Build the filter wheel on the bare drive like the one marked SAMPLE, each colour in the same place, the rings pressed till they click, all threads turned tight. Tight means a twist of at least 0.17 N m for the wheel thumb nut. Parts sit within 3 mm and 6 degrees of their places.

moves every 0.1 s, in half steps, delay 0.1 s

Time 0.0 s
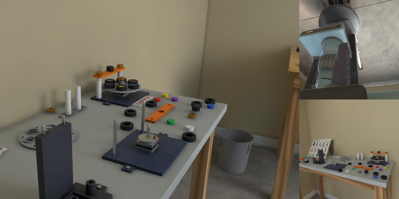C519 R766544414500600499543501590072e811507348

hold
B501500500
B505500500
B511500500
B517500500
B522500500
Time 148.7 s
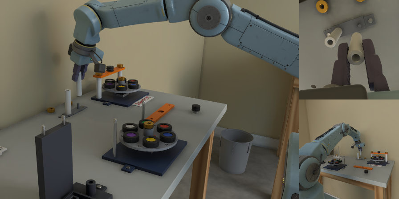C519 R447563475473594520561500580017e540505440

R548462406500566500500
R550470404500568500500
R551478402500568500500
R551482400500568500500
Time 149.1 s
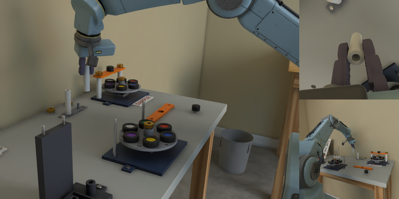C519 R460555452488594531594501534017e545494420

R551486400500570498500
R554488397500572498500
R554492397500570500500
R554496397500570500500
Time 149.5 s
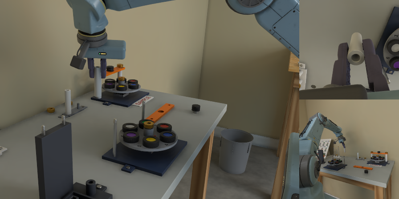C519 R470552432504594534599500489017e549493403

R548500404498564500500
R543506415498558500500
R532510434500544500500
R523514453500530500500
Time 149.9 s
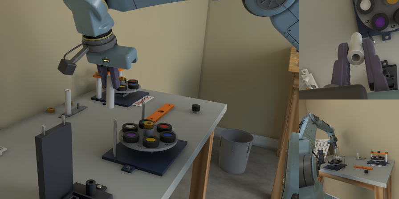C519 R481552413518594528584500446017e552493393

R511510477500516500500
hold
hold
hold
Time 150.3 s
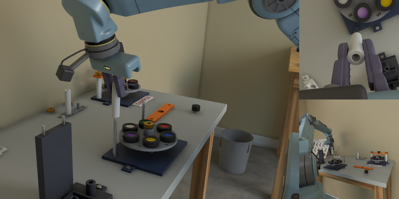C519 R483554408521594526578500437017e553494391

R500506498
R501512496
R500516498
R500518500
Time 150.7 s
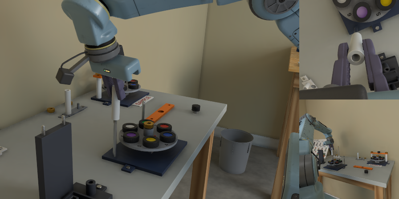C519 R483555408521594526578500437017e553494391

hold
hold
R499506504
R499496506
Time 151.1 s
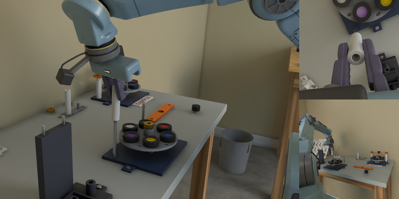C519 R483555408521594526578500437017e552494391

hold
R500498502
R500510500
R500518500
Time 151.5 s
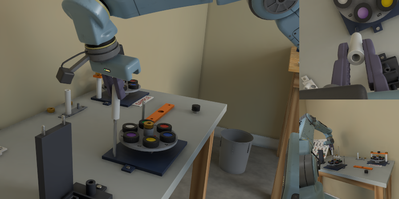C519 R483556409521594526578500437017e552494391

R500514500e497508492
hold
hold
hold
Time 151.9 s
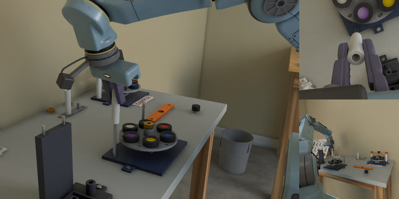C519 R483557409521594526578500437017e552495390

R500526500
R500556500
R500572500
R500570500
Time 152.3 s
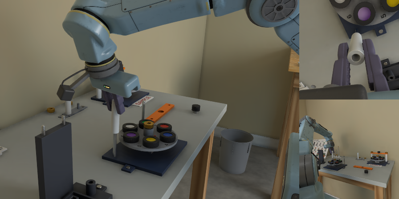C519 R483567408521594526578500437017e551498388

R500558500
R502548500
R502532500
R502522500
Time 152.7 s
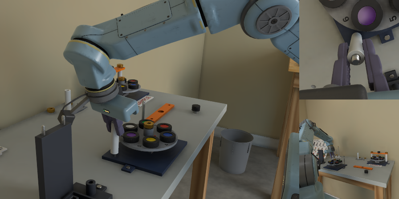C519 R483578408521594526578500437017e549503387

hold
R502504502
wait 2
R500504502498500500510
R500504502498500500506
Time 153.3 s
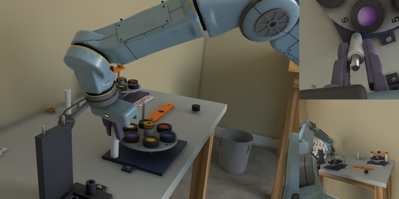C519 R483579408521594526578500437017e548503387

R497502504
R498488502
R500448502
R497410504500502502505
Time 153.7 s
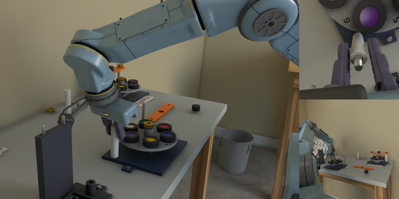C519 R483574409521594526578499437023e549501388

R482418528493510507500
R463454557486518512500
R447480583481526519500
R438490592478530523500
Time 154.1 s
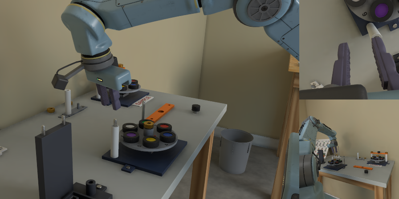C519 R473561423513598512567500426028e547498400

R435500598478532525500
R435506600480532527500
R433508601483532530500
R431510601485530532500
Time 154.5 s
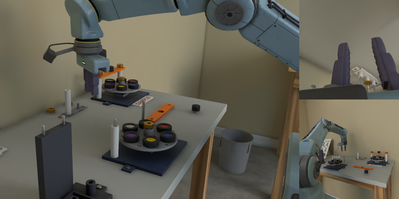C519 R458562444494600497547500412028e540503419

R430514603485530534500
R432518603487532534500
R437520596489530531500
R443522585492526527500
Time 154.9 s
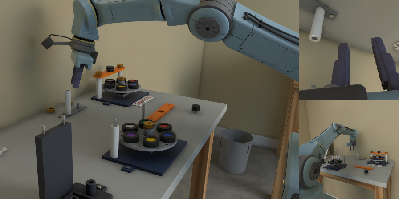C519 R444566466470595492525500403028e535514437

R456526564495520521500
R470526540498512516500
R483516520501506510500
R495506507
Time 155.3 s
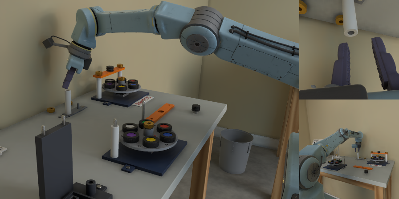C519 R439570473460591493517500401028e534521445

hold
hold
R502510498
R506522499
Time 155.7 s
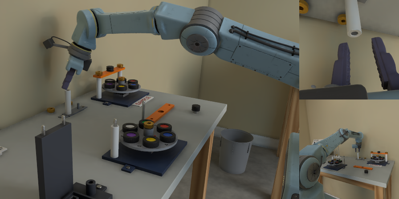C519 R439570473460591493517500402028e534521445

R504540501
R500550500
R500542500
R500518500500500500484
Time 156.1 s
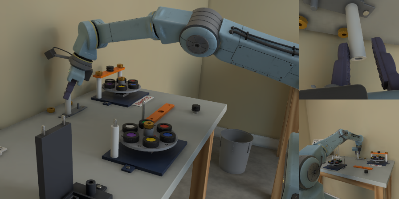C519 R439579473460591493517500402028e533522443

hold
R500502498
hold
R500500498498500500492
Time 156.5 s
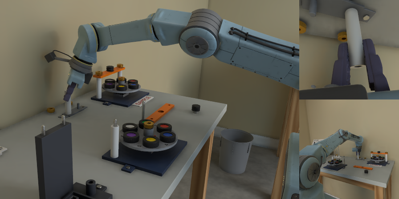C519 R439580473460591493517500402017e533522443

R500500500
R500500500500500500500
R500494500
R500466500
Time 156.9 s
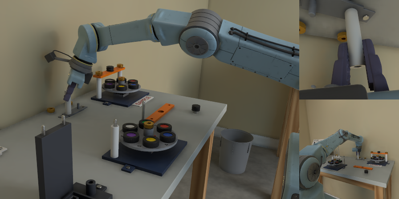C519 R439579473460591493517500402016e533522443

R505434497500498500500
R522418485500484500500
R543422472500468500500
R565436459500454498500
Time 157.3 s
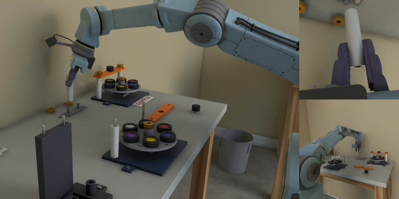C519 R446562469461591487534500406016e538510442

R582450447500440498500
R596462437498430498500
R605472432498426498500e559414484
R611478429500422498500e561422487
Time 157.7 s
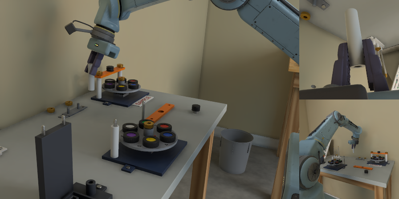C519 R468554455473591469577501436016e550488438

R616482426500418498500
R613490432501418496500
R604498436501424496500
R584506450498440498500
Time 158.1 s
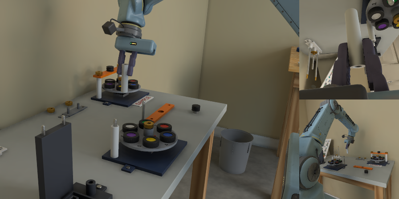C519 R489552442493591460599501483016e563474436

R560512464498456498500
R533512481500474498500
R513506492
hold
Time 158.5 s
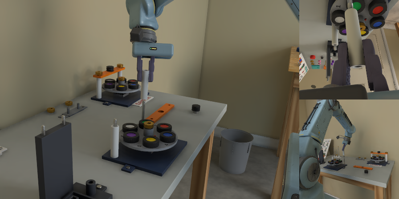C519 R498554437502591459600500505016e567472436

hold
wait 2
R498504502
R498510502
R500516502
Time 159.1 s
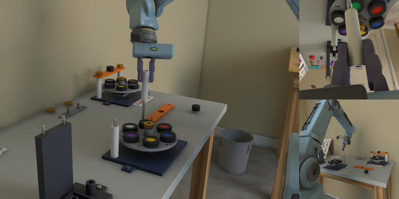C519 R498555438502591459600500504016e566472436

R500518500
R500512500
hold
hold
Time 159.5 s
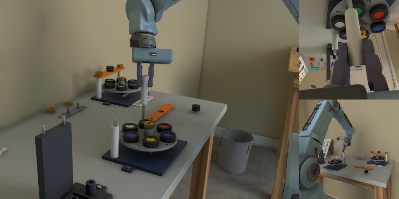C519 R498557438502591459600500504016e565473436

R500528500
R500556500
R500570500
R502570500
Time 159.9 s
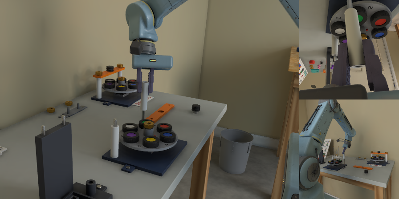C519 R498565438502591459600500504016e561476437

R500560498
R500546498
R502532498
R502520498
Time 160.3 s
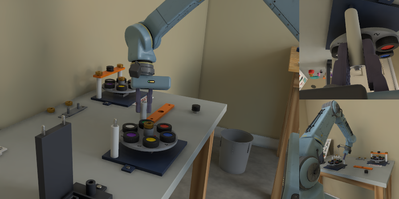C519 R498577438502591459600500504016e557481438

R502512498
hold
hold
R500504498500500500510
R498504498500500500507
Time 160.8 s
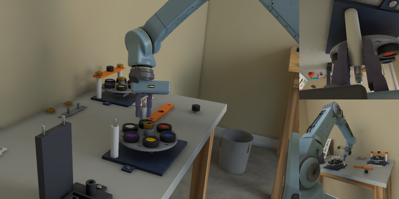C519 R498579438502591459600500504016e557481438

R496502497
R496490499
R498448500
R501412506502502500519
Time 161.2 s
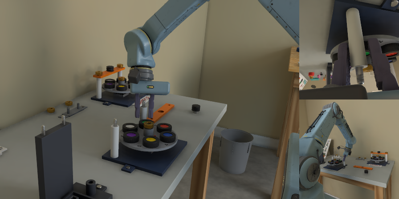C519 R497577438502591459600500504023e558480438

R513428538510512499500
R521476578520522499500
R527510603527530498500
R534528614529536496500
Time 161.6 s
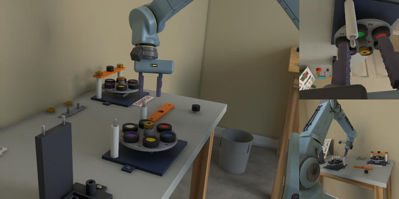C519 R500566449498595469600500493042e564474437

R535542618529536494500
R534550612527534492500
R532560600525530492500
R527566581522524491500
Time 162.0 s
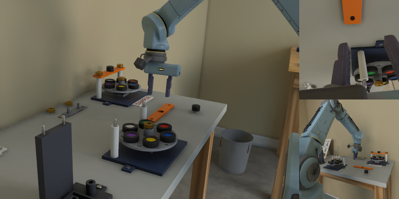C519 R507575474497599490594500466042e560478440

R517562553515516494500
R508550525508508497500
R504528511
R500510502500502500500
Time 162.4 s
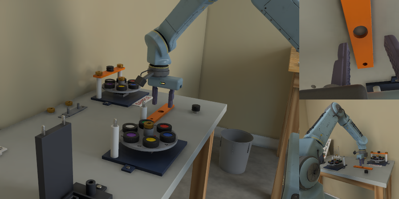C519 R510588484500600500590500457042e554484441

hold
hold
R500516500
R500528500500498500500
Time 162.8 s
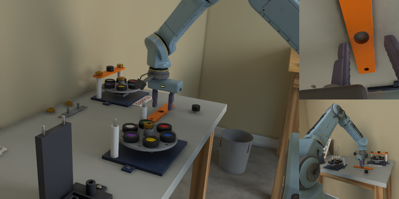C519 R510589484500600500590500456042e554485442

R500522500
R500510500500500500483
R502504500
R502502500
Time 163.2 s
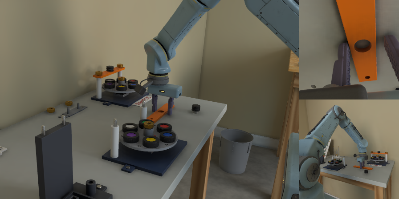C519 R510593484500600500590500457035e553487442

hold
hold
hold
hold
R500500500500500500490
